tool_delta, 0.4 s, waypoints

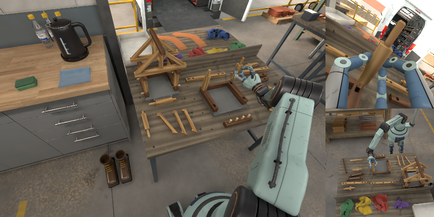R 466 580 735, -35 0 94, 94 0 35, 17, tips 0 -26 147, 6 11 142, -6 10 142. Base. Head -17 53. Camera 1526, 0 80 61, 100 0 0

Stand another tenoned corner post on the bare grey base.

R494500498503499499485t500523490i489487491m510486491 B500500500
